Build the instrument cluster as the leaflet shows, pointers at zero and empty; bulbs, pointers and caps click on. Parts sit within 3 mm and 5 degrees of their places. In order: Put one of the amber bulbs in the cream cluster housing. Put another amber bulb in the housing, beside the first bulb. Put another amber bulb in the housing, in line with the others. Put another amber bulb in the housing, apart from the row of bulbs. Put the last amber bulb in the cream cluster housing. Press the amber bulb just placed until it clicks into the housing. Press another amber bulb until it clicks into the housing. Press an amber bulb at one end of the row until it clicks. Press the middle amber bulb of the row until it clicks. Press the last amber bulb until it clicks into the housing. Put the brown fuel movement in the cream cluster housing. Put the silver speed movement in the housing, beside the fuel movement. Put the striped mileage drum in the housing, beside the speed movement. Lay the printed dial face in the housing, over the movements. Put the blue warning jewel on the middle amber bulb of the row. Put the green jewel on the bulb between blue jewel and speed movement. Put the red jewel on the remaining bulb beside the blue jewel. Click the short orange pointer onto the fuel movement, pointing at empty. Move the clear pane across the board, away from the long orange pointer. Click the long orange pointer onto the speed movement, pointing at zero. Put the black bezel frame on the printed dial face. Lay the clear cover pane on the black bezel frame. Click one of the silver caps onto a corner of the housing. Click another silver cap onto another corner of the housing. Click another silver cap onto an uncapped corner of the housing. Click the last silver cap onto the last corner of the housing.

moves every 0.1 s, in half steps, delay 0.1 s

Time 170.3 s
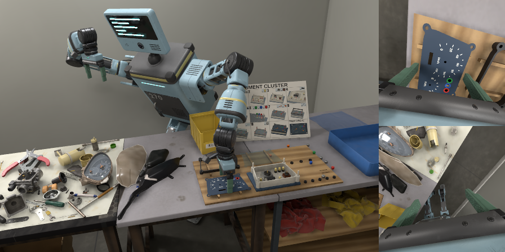C528 R372612601500600500419500559110e330592655 L525695484501600499484501599110e544588537

hold
L500502500
hold
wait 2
L500500500500500500460
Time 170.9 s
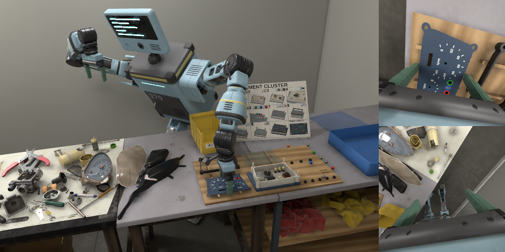C528 R372612601500600500419500559110e330592655 L525697484500600499484501599110e544589537

L500500500500500500460
L500500500500500500460
L500500500500500500490
L500500500500500500490
L500500500500500500490
L500494500
L500484500
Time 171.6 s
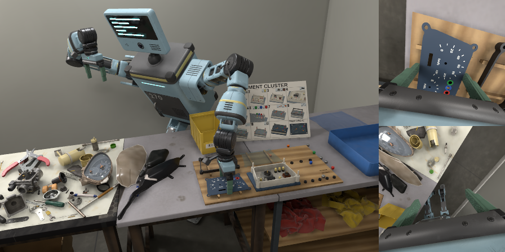C528 R372612601500600500419500559110e330592655 L525697484500600499484501599105e544589537

L502466501
L507444502
L520432504
L542432506
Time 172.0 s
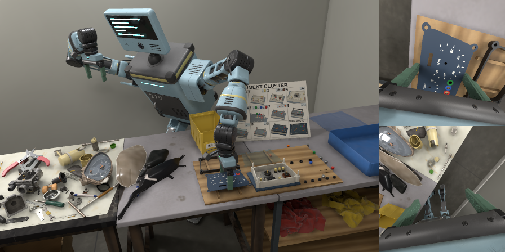C528 R372612601500600500419500559110e330592655 L526687484500600499484501599105e547583542

L564448510
L581470513
L595486515
L599494516
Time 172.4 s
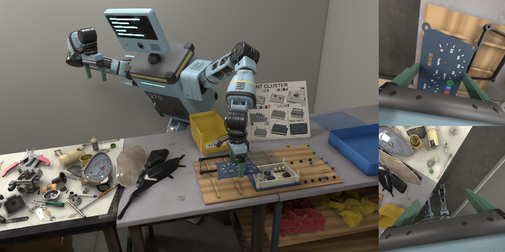C528 R372612601500600500419500559110e330592655 L541677486500600499484501599105e556581551

L600500518
L600500518
L593500515
L579500511
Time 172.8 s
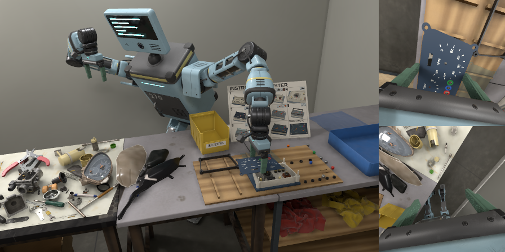C528 R372612601500600500419500559110e330592655 L561677490500600499484501599105e563583557

L559504509
L538512507501500498500
L520518504
L508520500
